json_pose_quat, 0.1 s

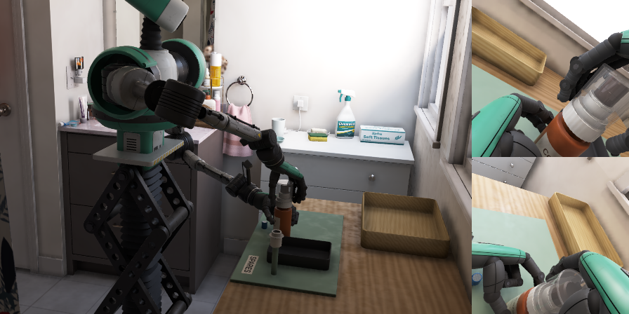R 439 -45 982, 0 -1 -100, 65 76 -1, 57, tips 15 11 124, 22 83 126, 4 82 125, -12 84 122, -28 86 109. L 441 -38 914, 40 -86 -33, -91 -42 0, 45, tips 15 -15 125, 24 -74 125, 6 -75 125, -10 -43 56, -22 -42 51. Base. Camera 657 -1541 1529, -23 94 -27, 97 25 4
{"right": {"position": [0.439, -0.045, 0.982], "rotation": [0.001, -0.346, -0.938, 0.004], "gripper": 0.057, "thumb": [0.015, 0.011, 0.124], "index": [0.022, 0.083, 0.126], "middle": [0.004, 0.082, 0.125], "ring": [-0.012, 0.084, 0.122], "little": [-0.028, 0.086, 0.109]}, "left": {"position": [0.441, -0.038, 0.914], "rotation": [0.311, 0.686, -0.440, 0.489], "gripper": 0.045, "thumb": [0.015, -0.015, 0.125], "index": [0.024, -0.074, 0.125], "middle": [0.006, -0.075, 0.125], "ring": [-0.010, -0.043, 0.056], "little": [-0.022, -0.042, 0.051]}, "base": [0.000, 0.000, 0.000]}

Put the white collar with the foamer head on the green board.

{"right": {"position": [0.441, -0.045, 0.983], "rotation": [0.002, -0.481, -0.877, 0.004], "index": [0.021, 0.083, 0.126], "middle": [0.004, 0.083, 0.125]}, "left": {"position": [0.441, -0.039, 0.913], "gripper": 0.029, "thumb": [0.018, -0.059, 0.110], "index": [0.021, -0.053, 0.119], "middle": [0.005, -0.054, 0.118], "ring": [-0.011, -0.042, 0.056], "little": [-0.021, -0.041, 0.052]}}
